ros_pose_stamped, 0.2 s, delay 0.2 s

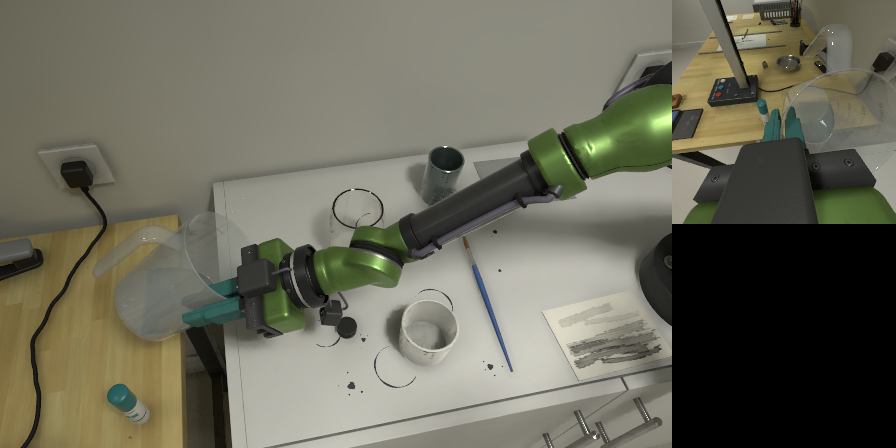R 530 475 130, 71 59 -39, 68 -73 13, 9. Camera 257 610 667, 32 -49 -81, -83 -56 2
pose: {position: {x: 0.5295, y: 0.4751, z: 0.1302}, orientation: {x: -0.761, y: -0.337, z: -0.533, w: 0.153}}
gripper: {position: 0.0090}

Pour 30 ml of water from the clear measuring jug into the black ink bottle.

pose: {position: {x: 0.5256, y: 0.4843, z: 0.1302}, orientation: {x: -0.743, y: -0.335, z: -0.556, w: 0.164}}
gripper: {position: 0.0000}
